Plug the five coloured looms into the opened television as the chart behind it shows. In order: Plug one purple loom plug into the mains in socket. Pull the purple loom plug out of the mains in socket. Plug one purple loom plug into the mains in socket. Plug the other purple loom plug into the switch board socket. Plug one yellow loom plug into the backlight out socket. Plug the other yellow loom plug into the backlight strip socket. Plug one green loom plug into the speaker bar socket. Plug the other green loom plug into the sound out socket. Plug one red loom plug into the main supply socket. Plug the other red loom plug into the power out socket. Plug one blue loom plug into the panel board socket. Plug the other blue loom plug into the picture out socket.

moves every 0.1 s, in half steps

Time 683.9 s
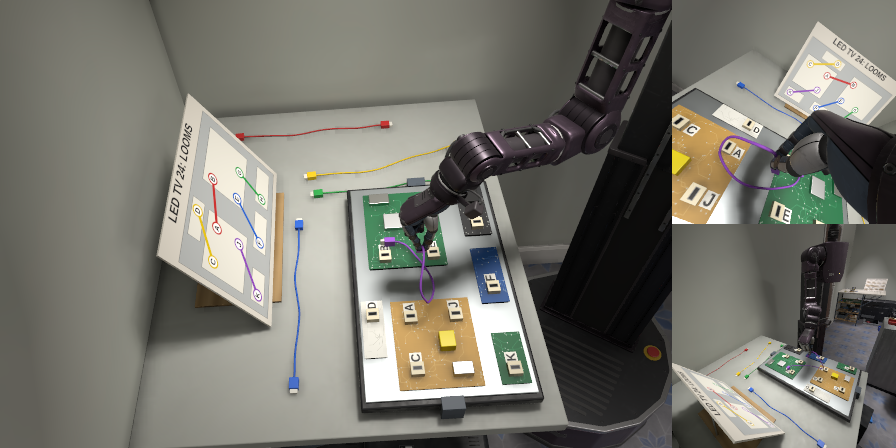C551 R524713411506598481401507507000t513531605i514543605m505538553r491536547l482535543e602684452

R506432514476496545500e531508585
R506426516474492544500e517502603
R505420518469488539500e501492613
R503412518467482534500e480480621
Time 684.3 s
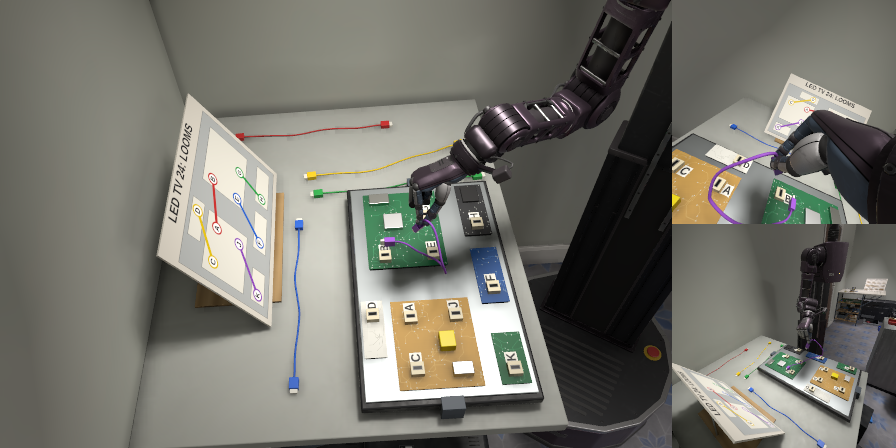C551 R524697414478590463403478504000t513531605i514543605m505538553r491536547l482535543e605684471

R502408520469478526500e470472612
R500400527473474515500e457464606
R495398536477474501500e445452600
R494406546483478488500e434440595
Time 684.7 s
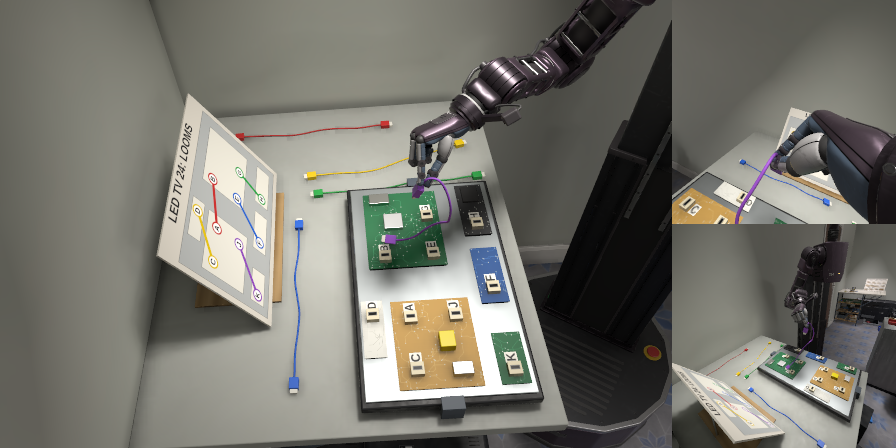C551 R523677419477578442406467494000t513531605i514543605m505538553r491536547l482535543e597677493

R495414559490484476500e432430592
R496430574500494466500e442426583
R497446585507500462500e455424574
R499468592512506462500e473412582
